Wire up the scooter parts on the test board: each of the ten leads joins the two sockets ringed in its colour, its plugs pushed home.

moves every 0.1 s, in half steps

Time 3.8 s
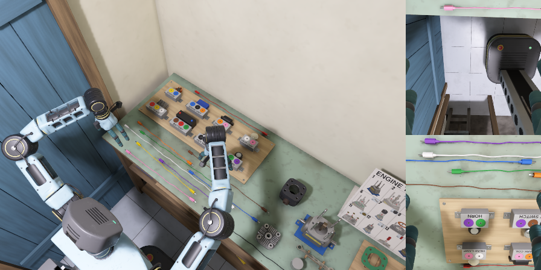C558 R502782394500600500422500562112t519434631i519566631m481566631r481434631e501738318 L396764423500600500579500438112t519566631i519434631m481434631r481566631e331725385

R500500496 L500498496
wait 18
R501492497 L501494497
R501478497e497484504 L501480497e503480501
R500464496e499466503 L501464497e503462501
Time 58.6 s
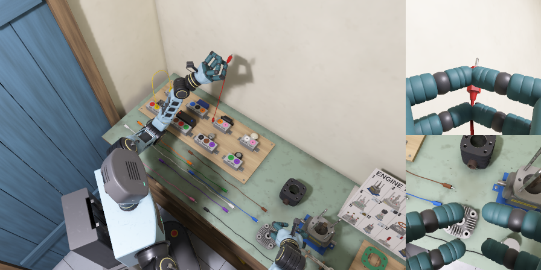C558 R566778324523577560594500465012t519486609i519514609m481515609r481485609e508780248 L514704462581442510512499401000t519504610i519494611m481493611r481505610e431801444

hold
hold
R499498498
hold
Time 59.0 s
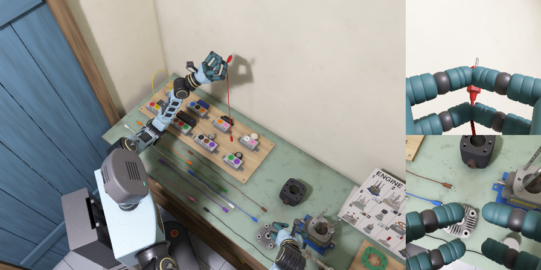C558 R567778323523576560594500465012t519486609i519514609m481515609r481485609e508780248 L514704462581443510512499401000t519504610i519494611m481493611r481505610e431801444

hold
hold
hold
hold
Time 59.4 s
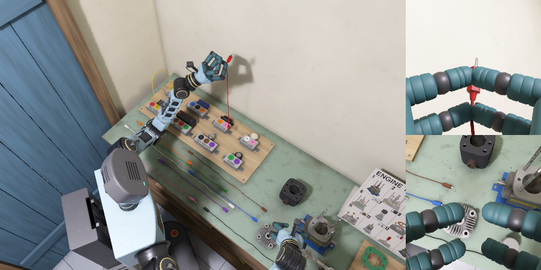C558 R567778323523577560594500465012t519486609i519514609m481515609r481485609e508780248 L514704462581443510512499401000t519504610i519494611m481493611r481505610e431801444

hold
hold
hold
hold
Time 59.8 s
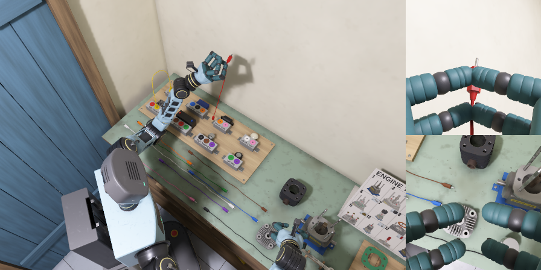C558 R567778323523577560594500465012t519486609i519514609m481515609r481485609e508780248 L514704462581443510512499401000t519504610i519494611m481493611r481505610e431801444

hold
hold
hold
hold
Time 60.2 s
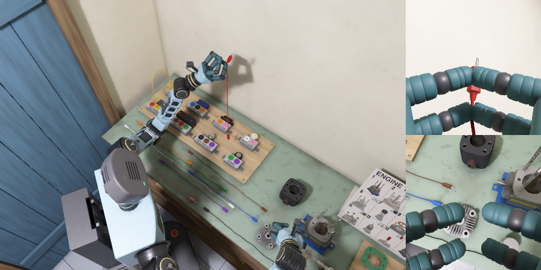C558 R567778323523577560594500465012t519486609i519514609m481515609r481485609e508780248 L514704462581443510512499401000t519504610i519494611m481493611r481505610e431801444

hold
hold
hold
hold
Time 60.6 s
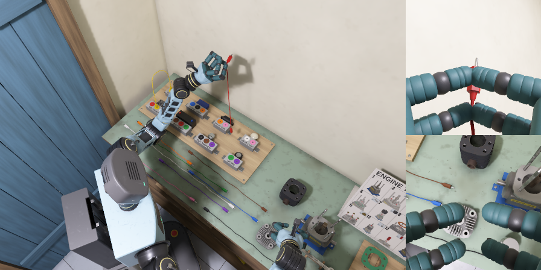C558 R567778323523577560594500465012t519486609i519514609m481515609r481485609e508780248 L514704462581443510512499401000t519504610i519494611m481493611r481505610e431801444

hold
hold
hold
hold
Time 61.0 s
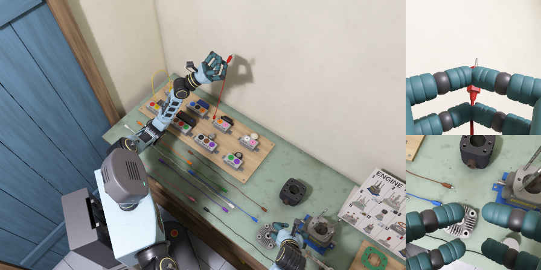C558 R567778323523577560594500465012t519486609i519514609m481515609r481485609e508780248 L514704462581443510512499401000t519504610i519494611m481493611r481505610e431801444

hold
hold
hold
hold
